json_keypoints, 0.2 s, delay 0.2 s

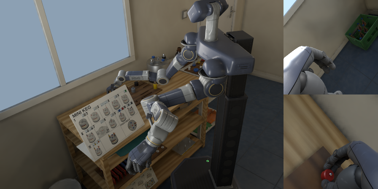R 653 -426 25, 0 1 -100, 86 -52 0, 18, tips 15 29 124, 24 61 125, 7 63 125, -10 40 59, -21 40 54. L 445 502 257, 0 0 -100, -95 -33 0, 45, tips 15 -17 124, 24 -76 126, 7 -77 125, -10 -40 66, -21 -40 60. Base. Camera 406 1125 979, 1 -85 -52, -100 4 -8
{"right": {"points": [653.4, -427.0, 145.3, 637.2, -416.3, 25.4, 669.8, -435.9, 25.3], "thumb": [14.8, 28.8, 124.0], "index": [24.0, 60.9, 125.5], "middle": [6.6, 62.6, 124.8], "ring": [-9.7, 40.0, 59.2], "little": [-21.0, 39.7, 53.9]}, "left": {"points": [444.9, 501.9, 377.4, 414.2, 491.3, 257.4, 475.3, 512.3, 257.3], "thumb": [15.0, -16.8, 124.1], "index": [23.8, -76.2, 125.5], "middle": [6.6, -76.6, 125.4], "ring": [-9.9, -40.4, 66.1], "little": [-21.0, -39.5, 59.6]}, "base": [0.0, 0.0, 0.000]}

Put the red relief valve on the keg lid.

{"right": {"points": [641.6, -435.9, 209.0, 631.9, -429.6, 89.0, 652.0, -441.1, 89.0], "thumb": [15.7, 38.6, 121.4], "index": [22.9, 55.4, 123.7], "middle": [6.3, 58.3, 123.1], "ring": [-10.2, 41.4, 56.6], "little": [-21.0, 40.4, 51.8]}, "left": {"points": [444.9, 501.8, 377.4, 414.3, 491.2, 257.5, 475.2, 512.2, 257.4], "thumb": [15.1, -16.8, 124.1], "index": [23.8, -75.9, 125.5], "ring": [-10.0, -40.5, 65.3], "little": [-20.7, -39.5, 59.7]}}
